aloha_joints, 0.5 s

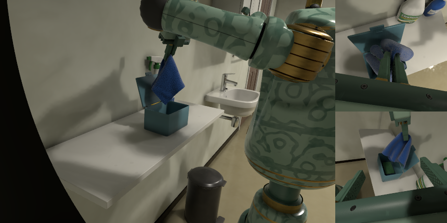R joints 22 70 15 140 -91 75 -56, 346 -203 357, 42 78 -46, 87 -22 44, 110. L joints 107 17 -86 97 -126 93 24, 502 -25 291, 41 -24 -88, -50 -86 0, 6. Torso joints 414. Camera 20 814 393, 46 -83 -32, -86 -50 6
[1.871, 0.291, -1.506, 1.684, -2.202, 1.620, 0.424, 0.05, 0.380, 1.221, 0.253, 2.443, -1.586, 1.302, -0.981, 1.00, 0.414]

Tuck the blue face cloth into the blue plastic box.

[1.846, 0.298, -1.517, 1.696, -2.220, 1.599, 0.436, 0.03, 0.382, 1.221, 0.250, 2.443, -1.586, 1.301, -0.980, 1.00, 0.414]
